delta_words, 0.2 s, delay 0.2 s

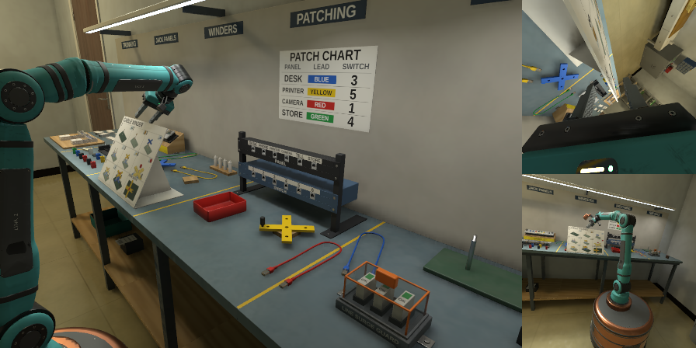R -463 186 1282, -71 66 23, -65 -50 -57, 50. Base. Camera 1284, 0 31 95, 100 0 0

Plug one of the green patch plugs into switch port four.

R left 10 down 23 near 9 tipaway 0
